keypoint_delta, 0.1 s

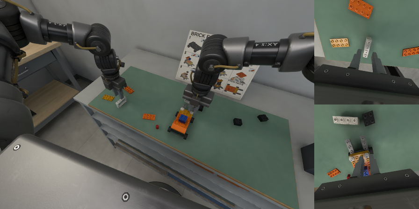R 166 478 349, 0 100 0, 88 0 -47, 16. L -199 490 449, 0 100 -1, 83 0 -56, 29. Base. Head 19 52. Camera 585, 0 78 62, 100 0 0

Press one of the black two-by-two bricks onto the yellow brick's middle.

R506490505503501504498501497 L500500500 B500500500
